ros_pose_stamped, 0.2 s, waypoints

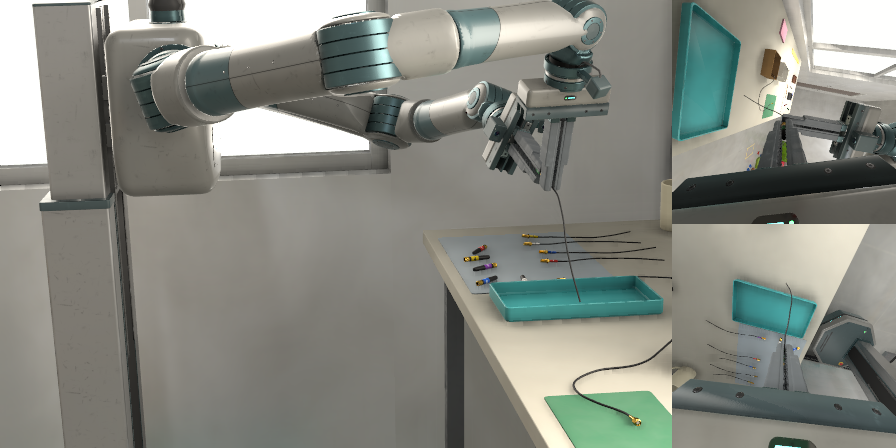R 660 -369 210, -3 30 -95, -99 -13 0, 3. L 656 -331 215, 12 -95 -29, 36 -24 90, 8. Camera 232 -1939 563, 6 97 -25, 100 -7 -3
right_pose: {position: {x: 0.6605, y: -0.3688, z: 0.2099}, orientation: {x: -0.742, y: 0.653, z: 0.112, w: 0.101}}
right_gripper: {position: 0.0034}
left_pose: {position: {x: 0.6562, y: -0.3314, z: 0.2145}, orientation: {x: 0.783, y: 0.181, z: -0.062, w: 0.591}}
left_gripper: {position: 0.0077}

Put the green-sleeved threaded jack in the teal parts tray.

right_pose: {position: {x: 0.6608, y: -0.3680, z: 0.2104}, orientation: {x: -0.743, y: 0.653, z: 0.111, w: 0.100}}
right_gripper: {position: 0.0000}
left_pose: {position: {x: 0.6552, y: -0.3310, z: 0.2152}, orientation: {x: 0.734, y: 0.331, z: -0.178, w: 0.565}}
left_gripper: {position: 0.0002}
